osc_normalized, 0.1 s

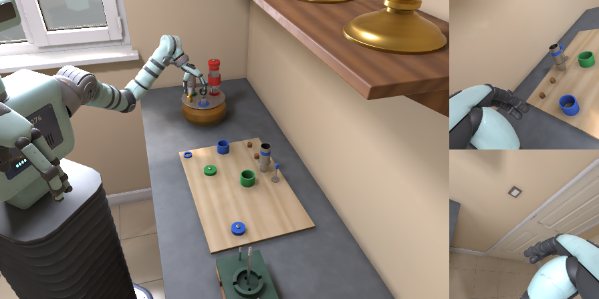R 496 -261 632, 0 0 -100, 100 0 0, 81, tips 13 -10 103, 18 89 104, 3 90 105. L 205 647 233, 8 -23 -97, -95 -31 0, 60, tips 13 -4 104, 20 -76 105, 5 -76 105. Base. Camera 841 -446 920, -33 71 -62, 91 42 0

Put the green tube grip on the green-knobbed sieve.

[0.000, 0.000, 0.000, 0.000, 0.000, 0.000, -1.00, 0.000, 0.000, 0.000, 0.000, 0.000, 0.000, 0.000, 0.000, 0.000, 0.098, -0.096, -0.045, -0.046, -0.016, 0.001, -0.59, 0.000, 0.000, 0.000, 0.000, 0.000, 0.000, 0.000, 0.000, 0.000, 0.000, 0.000, 0.000]
